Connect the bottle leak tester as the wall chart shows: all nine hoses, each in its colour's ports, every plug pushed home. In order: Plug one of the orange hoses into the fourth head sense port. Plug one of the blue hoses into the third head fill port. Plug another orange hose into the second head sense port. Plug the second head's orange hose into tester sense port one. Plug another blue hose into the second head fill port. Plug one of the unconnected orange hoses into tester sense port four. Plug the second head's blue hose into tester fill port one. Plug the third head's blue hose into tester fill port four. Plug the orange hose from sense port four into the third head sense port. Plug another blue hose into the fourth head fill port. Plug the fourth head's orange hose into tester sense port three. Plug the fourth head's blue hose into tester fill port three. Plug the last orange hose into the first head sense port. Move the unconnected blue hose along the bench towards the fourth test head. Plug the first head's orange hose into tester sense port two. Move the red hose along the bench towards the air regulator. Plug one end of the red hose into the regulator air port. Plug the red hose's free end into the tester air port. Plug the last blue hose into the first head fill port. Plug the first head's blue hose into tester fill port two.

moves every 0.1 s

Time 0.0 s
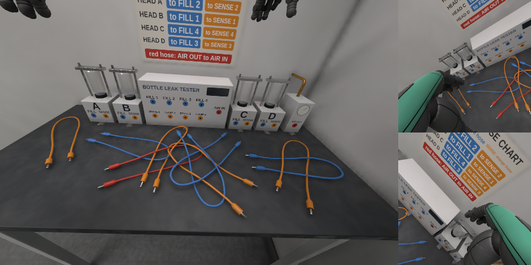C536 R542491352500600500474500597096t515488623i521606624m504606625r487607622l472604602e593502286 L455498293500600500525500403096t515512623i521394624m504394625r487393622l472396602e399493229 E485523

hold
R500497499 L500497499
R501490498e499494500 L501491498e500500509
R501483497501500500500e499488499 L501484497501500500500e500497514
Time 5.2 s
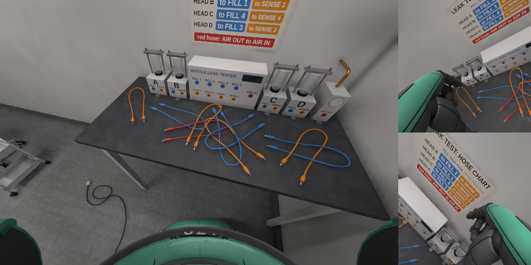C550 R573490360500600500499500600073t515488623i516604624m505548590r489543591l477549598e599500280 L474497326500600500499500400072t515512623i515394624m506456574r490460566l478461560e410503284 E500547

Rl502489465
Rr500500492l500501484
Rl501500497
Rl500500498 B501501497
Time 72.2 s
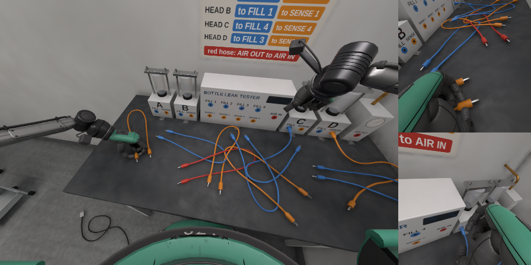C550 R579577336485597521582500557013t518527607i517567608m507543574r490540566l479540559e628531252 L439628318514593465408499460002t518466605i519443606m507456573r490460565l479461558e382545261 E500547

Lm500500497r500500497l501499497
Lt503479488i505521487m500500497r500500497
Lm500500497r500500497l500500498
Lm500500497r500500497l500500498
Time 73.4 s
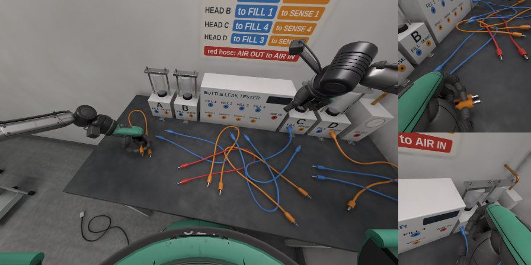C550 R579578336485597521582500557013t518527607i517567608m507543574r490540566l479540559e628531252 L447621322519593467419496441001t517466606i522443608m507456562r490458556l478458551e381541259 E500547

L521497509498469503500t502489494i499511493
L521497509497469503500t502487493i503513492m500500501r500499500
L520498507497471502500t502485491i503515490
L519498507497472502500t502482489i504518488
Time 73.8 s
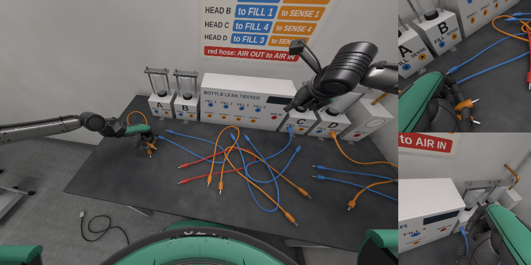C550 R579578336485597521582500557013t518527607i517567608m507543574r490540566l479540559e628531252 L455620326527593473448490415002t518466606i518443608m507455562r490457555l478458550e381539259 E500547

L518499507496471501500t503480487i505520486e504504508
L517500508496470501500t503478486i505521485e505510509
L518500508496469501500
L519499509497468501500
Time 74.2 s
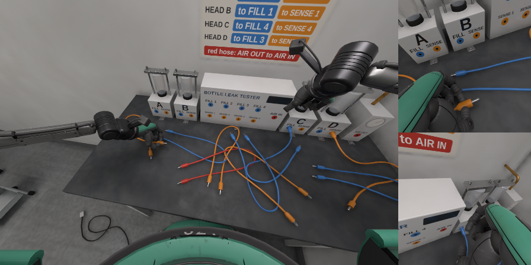C550 R579577336485597521582500557013t518527607i517567608m507543574r490540566l479540559e628531252 L464620329536592482494484402001t518465606i519443607m507455563r490457556l478458550e383541263 E500547

L519500510497467500500
L519500510496467500500
L519500510495468499500
L519501510496468499500e526510530
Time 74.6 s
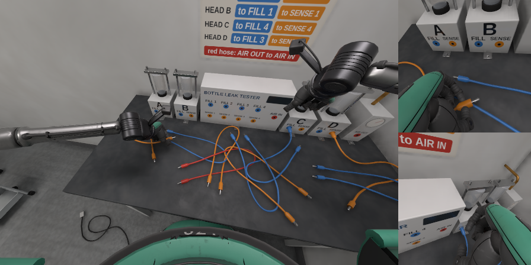C550 R579577336485597521582500557013t518527607i517567608m507543574r490540566l479540559e628531252 L471620333541591494534479408001t518465606i519443607m507455563r490457556l478458550e390547273 E500547

L519501510496467499500e529510530
L520501511496467498500e532511529
L520502511497468497500e533512526
L519502512497470497500e533512523
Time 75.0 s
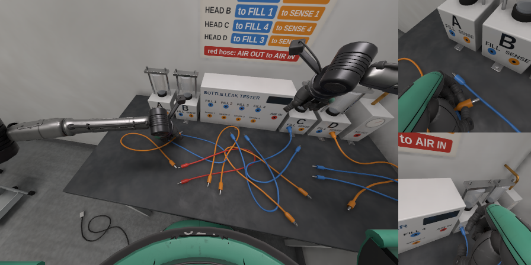C550 R579578336485597521582500557013t518527607i517567608m507543574r490540566l479540559e628531252 L481621339543589512575472440001t518465606i519443607m507455563r490457556l478458550e403551285 E500547

L517501512498472497500e532511519
L515501511498475498500
L513500511499478498500t503480488i505519486
L511501511499482498500t502484491i503516489m500499499r500499499
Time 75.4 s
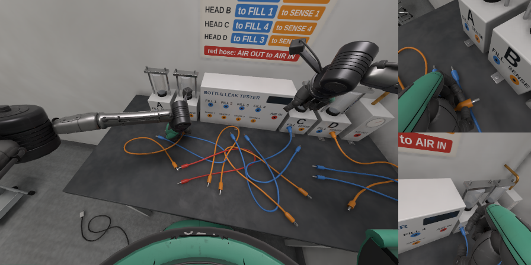C550 R579577336485597521582500557013t518527607i517567608m507543574r490540566l479540559e628531252 L487621344540588524589468469001t518465606i519443607m507455563r490457556l478458550e416556292 E500547

L510501513499488498500t502489494i503512493m500499498l500500499
L508500515500493499500t501491495i502510494m500500499
L504501510
Lm500500501r500500501l500500501
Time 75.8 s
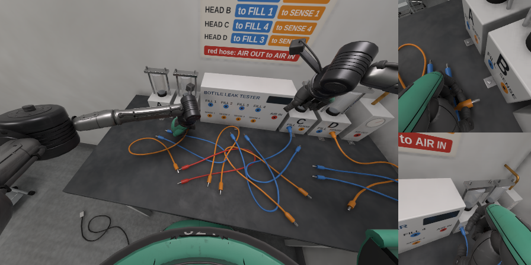C550 R579577336485597521582500557013t518527607i517567608m507543574r490540566l479540559e628531252 L491621350538588529593466485002t518466606i519443608m507455561r490456555l478458550e422557294 E500547

L500499500
hold
hold
L500500500
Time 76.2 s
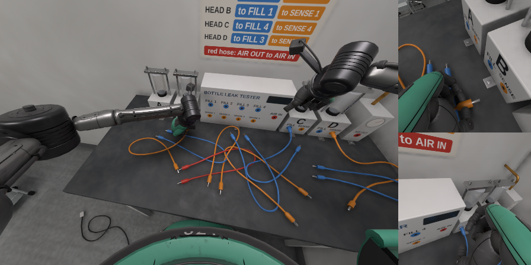C550 R579577336485597521582500557013t518527607i517567608m507543574r490540566l479540559e628531252 L491621350538588530593466484002t518466606i519443608m507454562r490456556l477458551e423557295 E500547

hold
L500500500500499500500
hold
hold
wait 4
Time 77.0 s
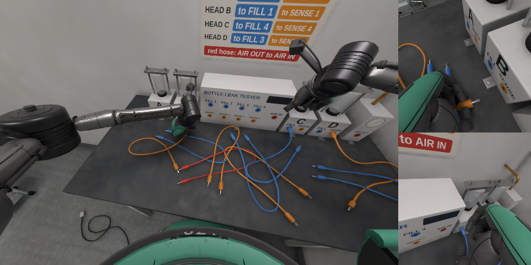C550 R579577336485597521582500557013t518527607i517567608m507543574r490540566l479540559e628531252 L491621350537588530593466485002t518466606i519443608m507454562r490456556l477458551e423557295 E500547

L501499507499498500500
L502499515498497500500
L503498518498496500500e515494507
L502498517498496501500e515495506
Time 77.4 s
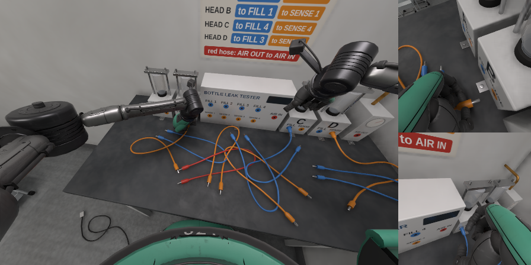C550 R579577336485597521582500557013t518527607i517567608m507543574r490540566l479540559e628531252 L492621355536588529593465489002t518466606i519443608m507454562r490456556l477458551e427557296 E500547

L502498515
L502500512t502491496r500501500
L501500510
L501500508
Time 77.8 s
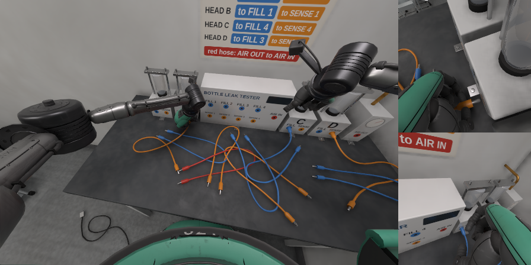C550 R579578336485597521582500557013t518527607i517567608m507543574r490540566l479540559e628531252 L492621361535589529594466492003t518466606i519443608m507454562r490457556l477458551e431556298 E500547

L501499507
L501499506
L501499504
hold
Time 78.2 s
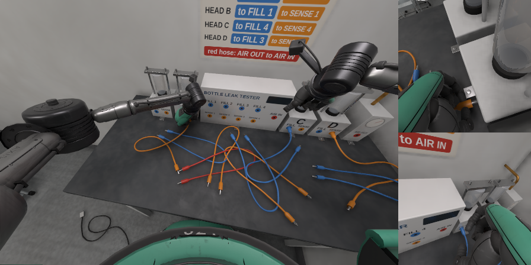C550 R579578336485597521582500557013t518527607i517567608m507543574r490540566l479540559e628531253 L493621363535589529594466492002t517466606i519443608m507454562r490457556l477458551e433556298 E500547

Lt503488494i502513492l501500500
Lt503486492i502515490
Lt504482490i503517488
L501500502t504480488i504519486
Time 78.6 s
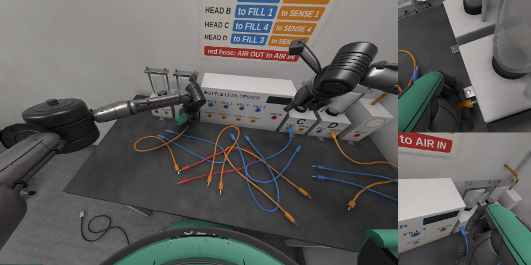C550 R579578336485597521582500557013t518527607i517567608m507543574r490540566l479540559e628531252 L493621363535589529594466492002t518466606i519443607m507454562r490457556l478458551e433556298 E500547

L501499504t504478486i504521484
L501499506
L502499508i505520485
L502500508
